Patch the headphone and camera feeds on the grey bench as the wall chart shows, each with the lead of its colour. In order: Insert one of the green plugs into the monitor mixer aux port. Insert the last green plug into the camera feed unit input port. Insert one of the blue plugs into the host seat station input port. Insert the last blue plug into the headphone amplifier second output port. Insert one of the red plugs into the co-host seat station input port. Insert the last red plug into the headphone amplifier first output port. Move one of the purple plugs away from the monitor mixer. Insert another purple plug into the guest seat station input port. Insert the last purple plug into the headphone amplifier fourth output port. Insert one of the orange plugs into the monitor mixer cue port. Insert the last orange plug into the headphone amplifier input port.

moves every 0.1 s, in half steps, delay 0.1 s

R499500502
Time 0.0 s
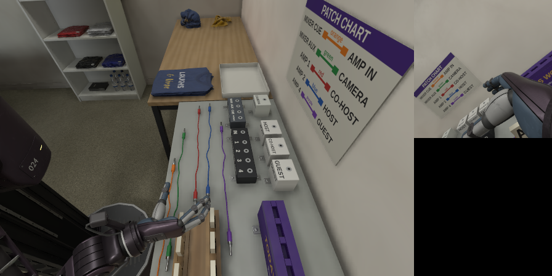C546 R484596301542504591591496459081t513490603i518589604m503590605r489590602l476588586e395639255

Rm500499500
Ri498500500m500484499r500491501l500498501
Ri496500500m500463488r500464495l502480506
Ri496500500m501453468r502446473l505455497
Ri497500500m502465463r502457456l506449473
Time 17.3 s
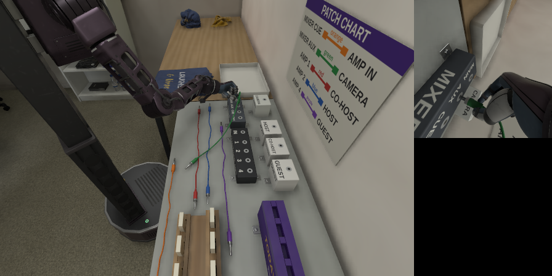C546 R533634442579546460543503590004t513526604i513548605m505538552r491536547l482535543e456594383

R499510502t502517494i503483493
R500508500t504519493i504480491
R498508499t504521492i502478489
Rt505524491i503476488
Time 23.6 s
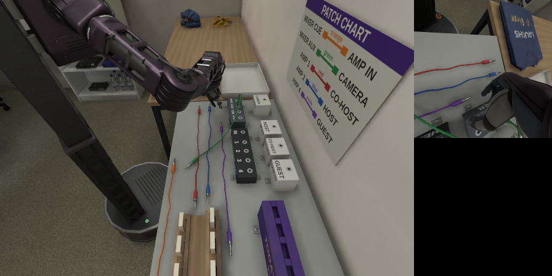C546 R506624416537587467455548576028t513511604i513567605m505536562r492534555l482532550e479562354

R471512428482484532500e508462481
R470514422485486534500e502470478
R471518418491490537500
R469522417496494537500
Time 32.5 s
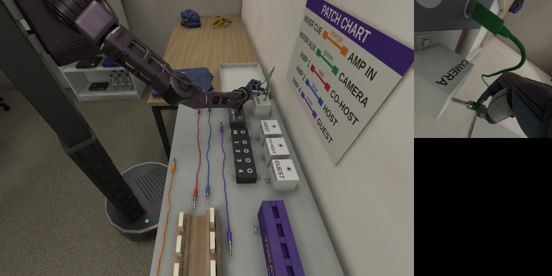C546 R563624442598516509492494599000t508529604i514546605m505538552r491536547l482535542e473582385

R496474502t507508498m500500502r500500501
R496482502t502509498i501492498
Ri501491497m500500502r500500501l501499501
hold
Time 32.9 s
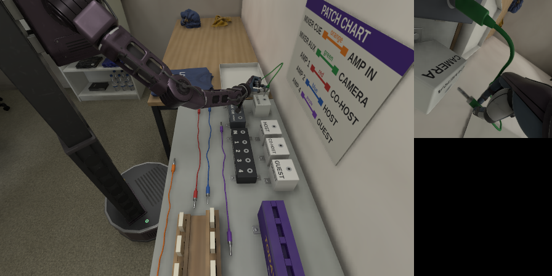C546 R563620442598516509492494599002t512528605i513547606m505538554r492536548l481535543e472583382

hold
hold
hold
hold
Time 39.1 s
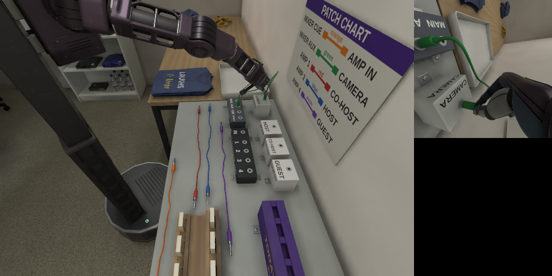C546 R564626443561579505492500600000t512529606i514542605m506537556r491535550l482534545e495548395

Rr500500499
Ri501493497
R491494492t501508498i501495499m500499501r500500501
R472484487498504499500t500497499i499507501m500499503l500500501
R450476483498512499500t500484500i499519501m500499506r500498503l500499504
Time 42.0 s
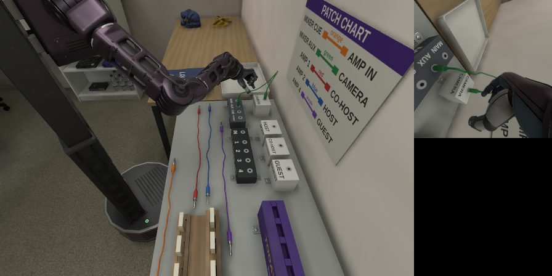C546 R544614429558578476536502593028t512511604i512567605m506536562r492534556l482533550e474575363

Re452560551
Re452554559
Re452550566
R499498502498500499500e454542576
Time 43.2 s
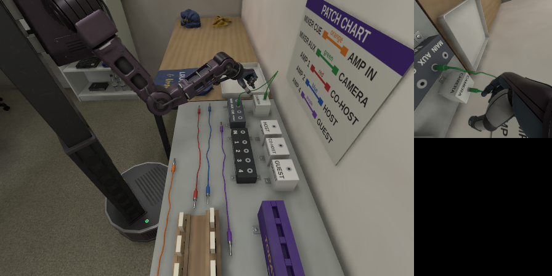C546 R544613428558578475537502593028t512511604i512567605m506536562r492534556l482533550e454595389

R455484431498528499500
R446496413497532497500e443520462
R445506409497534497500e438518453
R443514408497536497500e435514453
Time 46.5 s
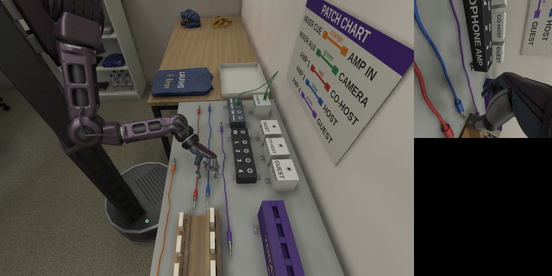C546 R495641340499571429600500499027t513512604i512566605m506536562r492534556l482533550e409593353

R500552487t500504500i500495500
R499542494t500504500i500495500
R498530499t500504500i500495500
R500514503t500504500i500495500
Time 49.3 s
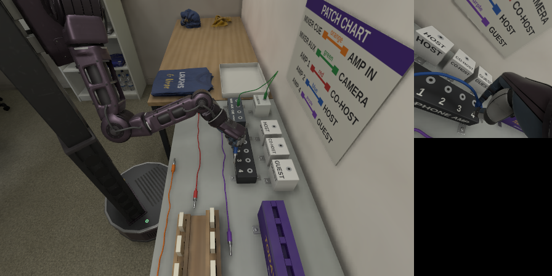C546 R522623360509599489595488470003t513527604i513547605m506538553r492534548l482534543e431596361

R553472545536510488500
R555474547536512488500
R555476547534512486500
R554478548534510486500
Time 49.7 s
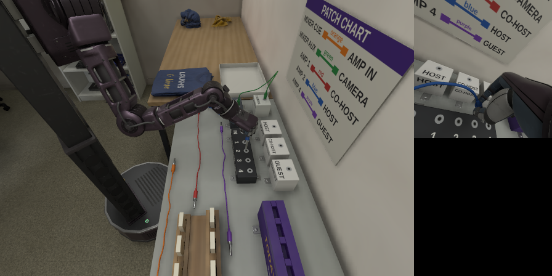C546 R534618370517598513591489461003t512527604i513547605m506538552r491535547l482535543e440597368

R554480548536510488500
R555482549536510488500
R555486549536512488500
R555490549536512488500
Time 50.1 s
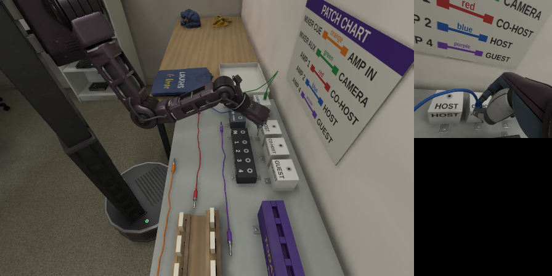C546 R545614380527590535587492452003t512527604i513547605m506538552r491535547l482535543e448596376

R554498548534510489500
R552506547533510488500
R543518539527508488500
R527526524516506493500
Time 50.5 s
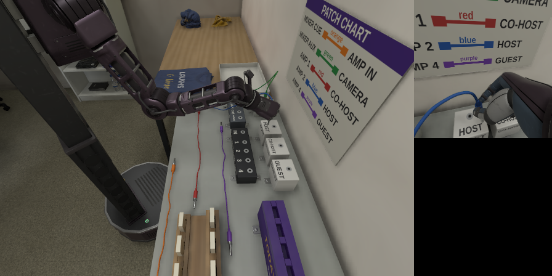C546 R557613390537576553583499444003t512527604i513547605m506538552r491535547l482535543e455594385

R511522512
R502512504503502500500
hold
hold
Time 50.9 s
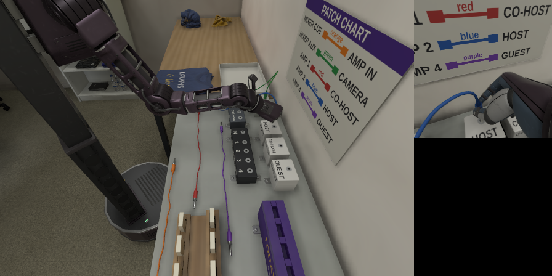C546 R561617394541571558581501442003t512527604i513547605m506538552r491535547l482535543e457594388

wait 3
R497498500
hold
R497498500
hold
R497498500
hold
R502500501
R509504502t504521492r500501500
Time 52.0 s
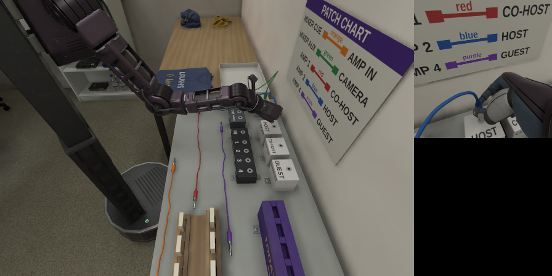C546 R561617394541571558581501442003t512527604i513547605m506538552r491535547l482535543e457594388

R513508500
R511512499
R506516499
R502518501
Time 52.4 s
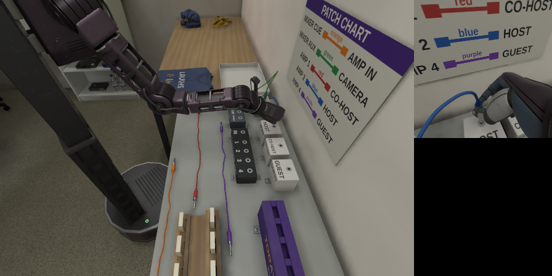C546 R564619393541571558581501442003t513527604i513547605m506538552r491536547l482535543e459592388

R500516500
R499512502
R499508502
hold
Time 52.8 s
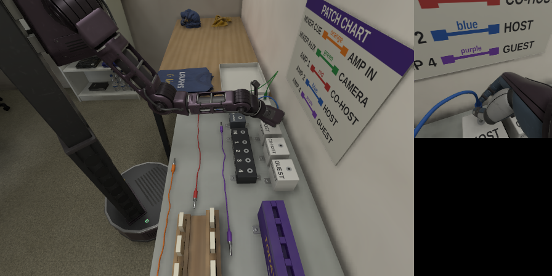C546 R564623394541571558581501442003t513527604i513547605m506538552r491536547l482535542e459592387

hold
R497498500
R497506500t503524490i504478489
R497516500t503525490
R499524502
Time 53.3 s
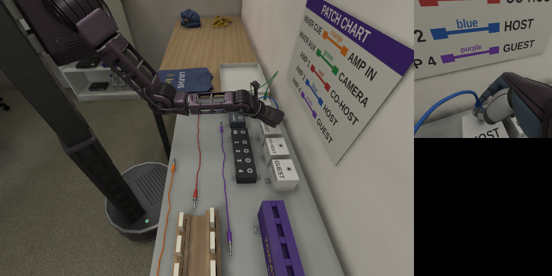C546 R564623394541571558581501442003t513527604i514547605m506538552r491536547l482535542e459592387

R499524502i504477489
R499516502
hold
hold
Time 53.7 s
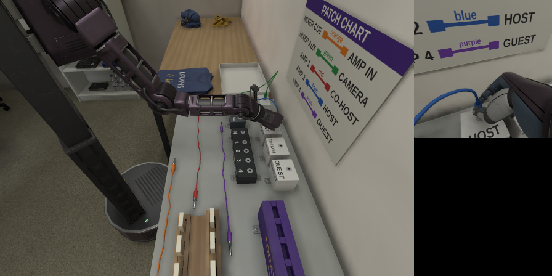C546 R564626393541570558581500442003t514527604i514548605m506538552r491536547l482535542e460592387

Rt502523490i504478489
R497498503497500503500t501512497i502489496
R496490502t500499500i499500500
R497480503496500502500t500498500i499502500
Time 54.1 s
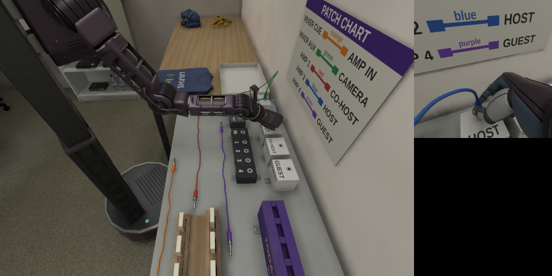C546 R564626393541571557581501442003t514527604i514548605m506538552r491536547l482535542e460592387

R495476503494500501500t500496500i499503500
R495480503
Rt500499500i500504500m500500502r500500501l500500501
Rt500501500m500499506r500499504l500499502
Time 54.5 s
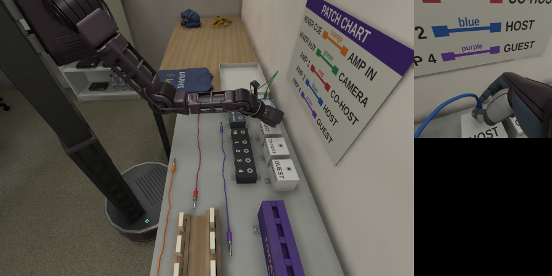C546 R564623394540573555581500442008t513524605i513551606m506538552r491536547l482535542e459592388

Rm500499504r500499503l500498505
Rm500498504r500499505l500499503
Rt499505500i500494500m499500506r500499505l501499505
R499498502i500494500
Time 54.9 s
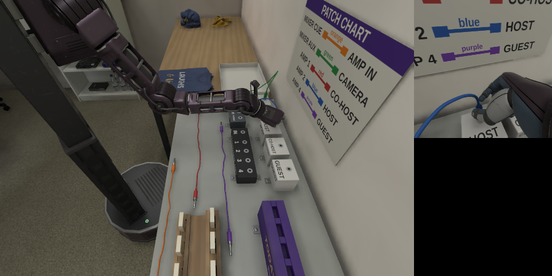C546 R564623394540573555581500442008t513524605i513554606m506536557r492535551l482533546e459592388

R499498502499500502500t499505500i500494500
Rt500505500i501494500l500500501
R499498502497500500500t500505500i501494500
R499498502497500500500t500505500i500498499
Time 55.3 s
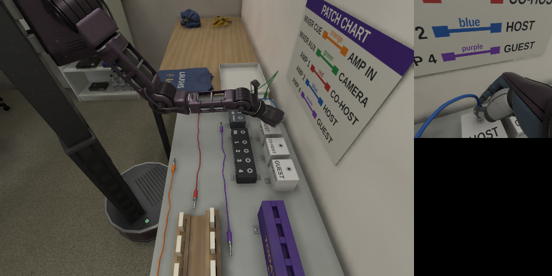C546 R564623394540574555581500442000t512530605i513548606m505536563r492534555l482532550e460592388

R499504504t501507498i502491497m500500499
R499512504t502514495i503484494m500500497r500500498l500501498
R499520504t502518492i504479491l501500498
R499528504m500500497r500500498l501500498
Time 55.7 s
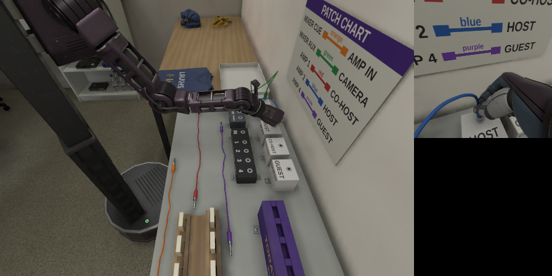C546 R564623394540574554581499441000t514531605i516546606m505537561r492534555l482533549e460592389

R501534506m500500497r500500498l501500498
R501536506t501517493r500500498
R501532506m500500497r500500498l500500498
hold
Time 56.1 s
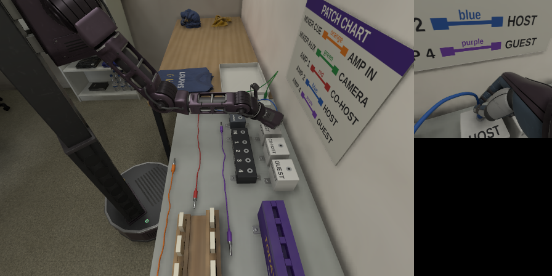C546 R564626394541573554581499441000t514531605i514545606m505537558r492534552l483533547e461591388

Rm500500497r500500498l500500498
hold
hold
R495516506t499517494i503483493m500501498r500501498l500501499
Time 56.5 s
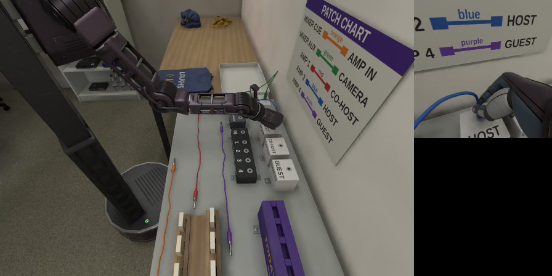C546 R565627394541573554581498441000t515530605i514544606m505537555r492534550l482533545e461591388

R495508503t499514495i503486495
R495500503t498512496i502488495l500501499
R496492502t498510497i498489496r500501499l500501499
R496490502t498509498i495491497
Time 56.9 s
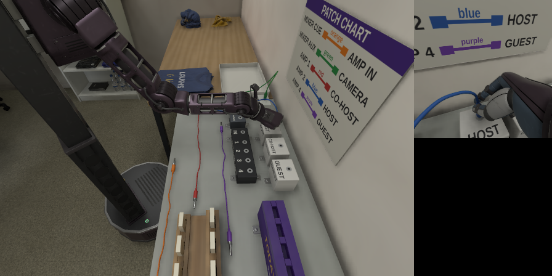C546 R564627394540574554581499442000t515531604i520544606m505538553r492535548l482534544e460592388

R496494499t500508498i500491497m500500501
Rm500500502r500500501l500500501
Rt501508498
Rm500499502l500500502
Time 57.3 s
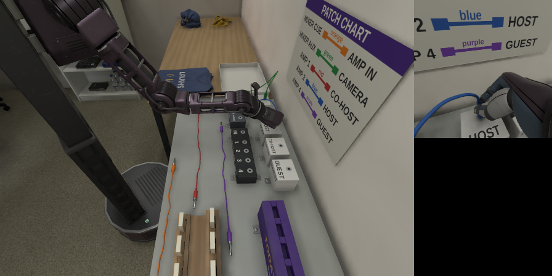C546 R564626394539574554581500442000t512531605i514545606m505538554r492535548l482535543e460592388

Rt501507498r500500501
Rm500500502
R486490492t501505498i500494498m500500502r500500502
R473480476500498500500t500499499i499501499m500500504r500498503l501499502
R453468472497490500500t500492499i498508499m500500505r500499503l500499503
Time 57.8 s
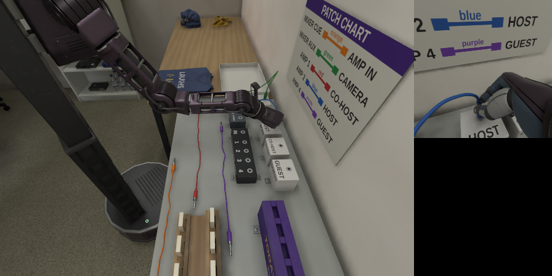C546 R564626394539574554581500442000t512531605i514546606m505537556r492535550l482535545e459592388

R434458480497478500500t500489500i498515500m500500505l501498504
R428460506496468499500r500500502l500499503
R432468530496462499500i500506499
R436476548496458499500r500500502l500500501
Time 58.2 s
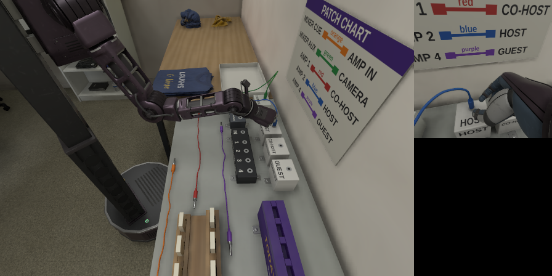C546 R552619390532576557588499452011t513523604i512556606m505537562r492534553l482533549e451596380

R441482558496458499500
R443488562496460499500
R445492566494460501500r500500501
R445500569494458501500
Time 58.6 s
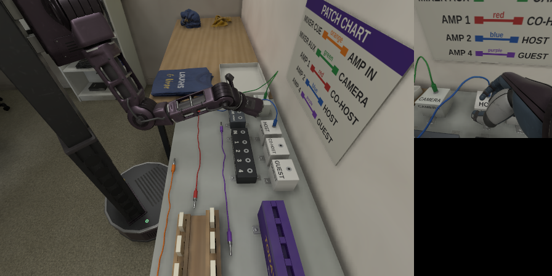C546 R540615401517577561597497478013t513521604i513557605m505537562r492534555l482533550e444597374

R449504570496460499500
R451512568497460500500
R451516568497460500500
R452522566494460501500
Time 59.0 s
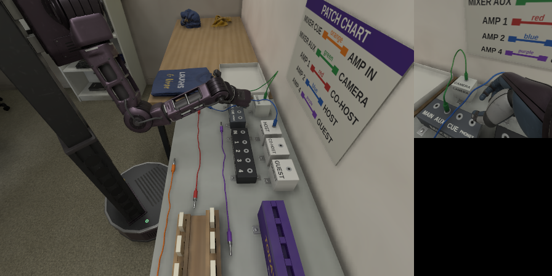C546 R529616414500580560600496506013t513521604i513557605m505537562r492534555l482533550e442597372

R453526568494460501500
R455532566494460501500
R457540563496460499500
R460546560496460499500
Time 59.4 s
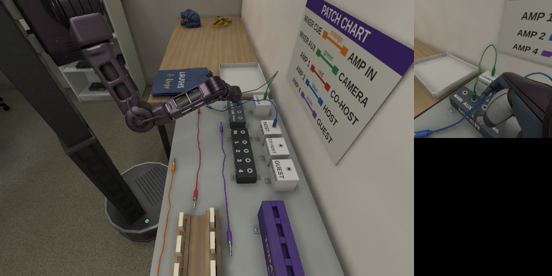C546 R519621427483582555594497533013t513521604i513557605m505537562r492534555l482533550e443597372

R461550558496460499500
R465556554494460501500
R467560551494460501500
R471558543496464499500
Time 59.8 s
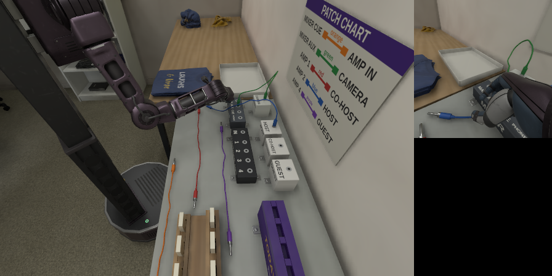C546 R511631438469584546582498558013t513521604i513557605m505537562r492534555l482533550e446597375

R477548532496472499500
R484530520498482499500
R492512509
hold
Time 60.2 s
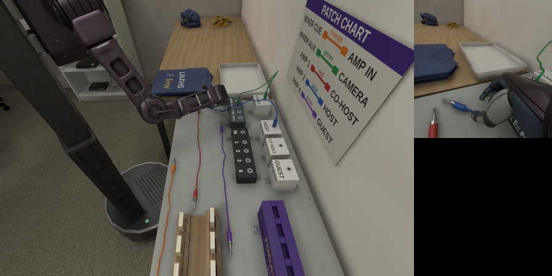C546 R506641445461585536568500573013t513521604i513557605m505537562r492534555l482533550e451596380

hold
R490508512
R481518523
R474526533497500500500
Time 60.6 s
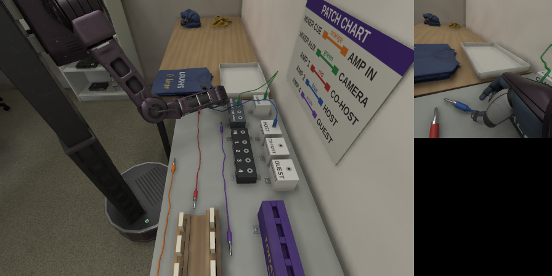C546 R505643446461585536568500574013t513521604i513557605m505537562r492534555l482533550e450596380

R474532533
R479536527
R487534516
R494528508
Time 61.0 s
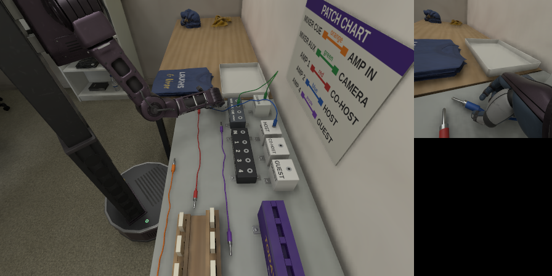C546 R500649452461585535567501574013t513521604i513557605m505537562r492534555l482533550e448597384

R497520503
hold
hold
hold
Rt500504500i500497500
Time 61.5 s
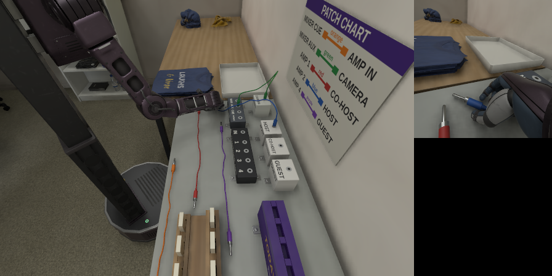C546 R500653453461585535567500574013t513521604i513557605m505537562r492534555l482533550e448597386

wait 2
Rt499504500i500497500
Rt499504500
R499498502t499504500i500497500
R500484500t499505500i500497500
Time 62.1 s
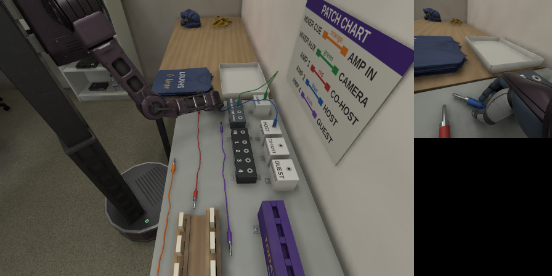C546 R500653452461585535568501574007t514525605i513553605m505537562r492534555l482533550e448597386

R502464494498500496500t499505500i500497500
R505440484490500487500t500504499i500497499
R507426475482500478500t501513496i502487496m500500498r500500498l500500498e486502463
R509422463476500473500t502520492i503480492m500500497l501500498
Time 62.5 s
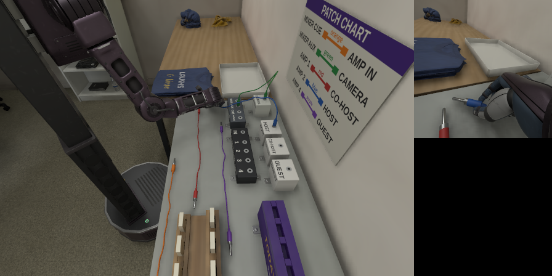C546 R501646451464587533568500574004t512528605i513552605m505537562r492534555l482533550e447598383

R513424454474500472500t502521491i504479491r500500497
R517430447473500470500m500500497l501501498
R519438444473498470500r500500498
R522444438473498470500m500500497r500500498l500500498
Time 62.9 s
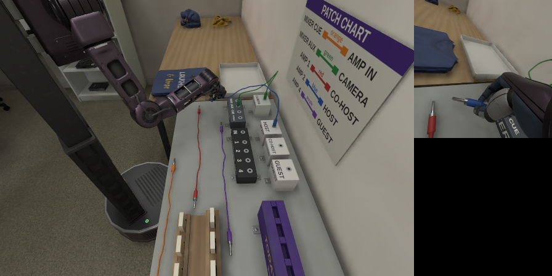C546 R504632441483597517568499574001t512530604i513550605m505537559r492534553l483533548e446597374

R523450433473498470500r500500498l500500498e523472436
R524458429473500470500e521468432
R525462428473498470500m500500498r500500498l500500498e512470440
R527468424473498470500
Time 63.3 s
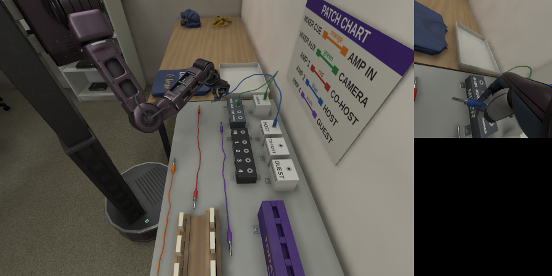C546 R510622427503600498567499574001t512530604i513550605m505537557r492534550l482533545e449592363

R527474424473500470500m500500498r499500498l500501498
R529480423474500469500
R527486422474500469500m500500498r500501499
R528490420473498470500
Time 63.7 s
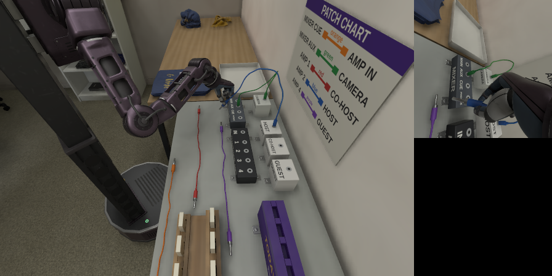C546 R516616411524595480567499575001t512530604i513550605m505537555r492534548l482534543e449587352

R528496420473500470500
R528500420473500470500e467492471
R528506420471500469500m500501499r499501499l500501500e462498477
R528514420471500469500
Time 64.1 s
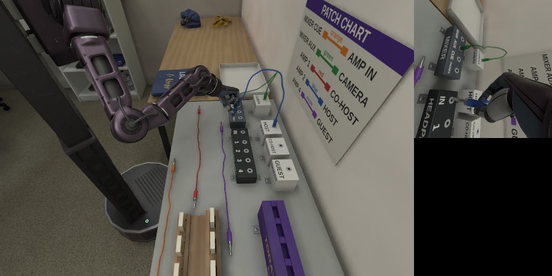C546 R523615394543582464566499575001t512530604i513550605m505537553r492535548l482534543e444583344

R528520420473500470500
R527530424474500469500
R524538435476500473500
R515542456482498481500
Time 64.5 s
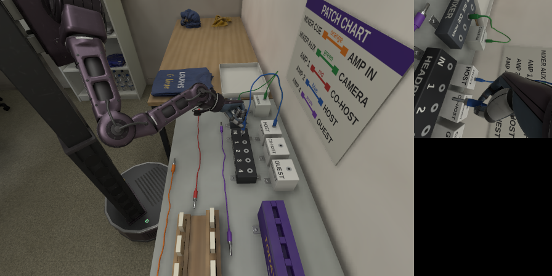C546 R529618377559563450566499576002t512530604i513550605m505538552r491536547l482535543e437584341

R509538476490498490500
R502524491497500495500
hold
hold
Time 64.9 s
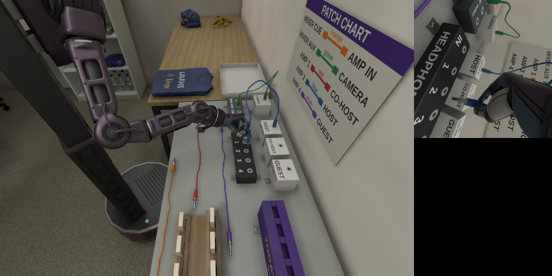C546 R532625370565553445565499576002t512530604i513550605m505538552r491536547l482535543e432587344

hold
hold
R500500503
R502498504
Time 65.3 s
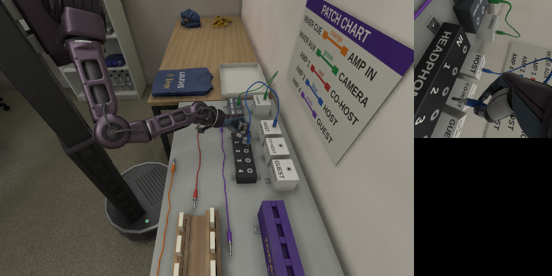C546 R532625370565553445565499576002t512530604i513550605m505538552r491536547l482535543e432587344

hold
hold
hold
R501506498507500503500
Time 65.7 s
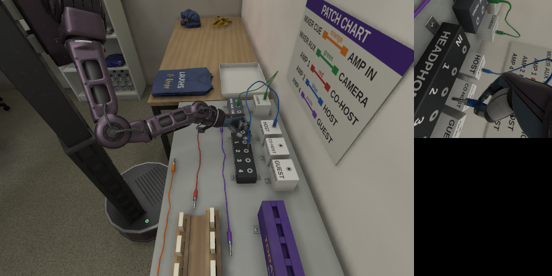C546 R532625371565553445565499576002t512530604i513550605m505538552r491536547l482535543e432587345

R503514497517500508500
R501518496521500509500
R500520497519500508500
R500520500513500506500
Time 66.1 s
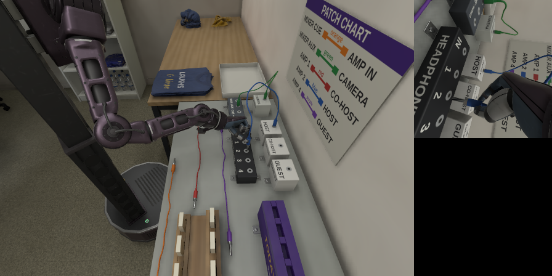C546 R533628370562562451565494576002t512530604i513550605m505538552r491536547l482535543e434586343

R499516502
hold
hold
R500500503
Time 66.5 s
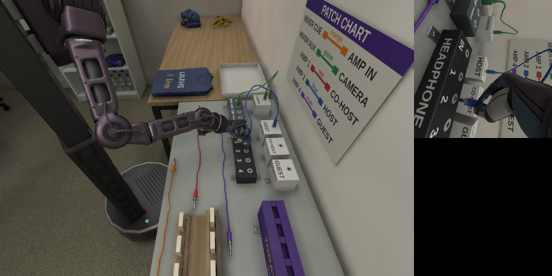C546 R532631370561565454565492575002t512530604i513550605m505538552r491536547l482535543e434586343

hold
hold
R499508502t503523490i504477490r500501500
R499518502t503524489i504476489
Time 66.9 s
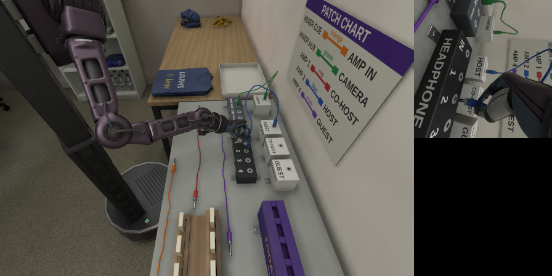C546 R533631370561565454565492575002t512530604i513550605m505538552r491536547l482535543e434586343

R499524502
R499524502
R500518500
hold
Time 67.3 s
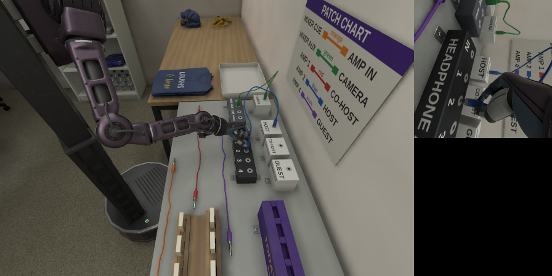C546 R532634370561564454565492575001t511530604i514550605m505538552r491536547l482535543e434588345

hold
hold
hold
R501508498
